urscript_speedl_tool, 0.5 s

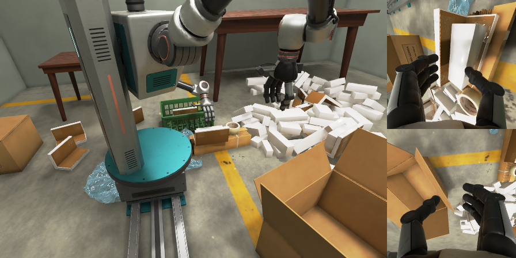R 291 315 651, 0 100 0, -17 0 98, 46, tips 0 -33 145, 23 31 147, 0 31 147, -23 31 147. L 78 668 1133, 13 71 -70, -13 71 69, 53, tips 0 36 145, 23 -34 147, 0 -35 147, -23 -35 147. Base. Camera 888, -2 54 84, 100 3 0

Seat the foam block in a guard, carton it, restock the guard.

speedl(in_tool([0.000, 0.000, 0.000, 0.00, 0.00, 0.00]), a=5) # right
rq_move(163) # right
set_thumb([0.000, 0.000, 0.000]) # right
set_index([0.000, 0.000, 0.000]) # right
set_middle([0.000, 0.000, 0.000]) # right
set_ring([0.000, 0.000, 0.000]) # right
speedl(in_tool([0.013, -0.059, -0.141, -0.60, 0.00, 0.00]), a=5) # left
rq_move(163) # left
set_thumb([0.000, -0.011, -0.002]) # left
set_index([0.000, 0.008, -0.001]) # left
set_middle([0.000, 0.008, -0.001]) # left
set_ring([0.000, 0.008, -0.001]) # left
set_base([0.000, 0.000, 0.000])
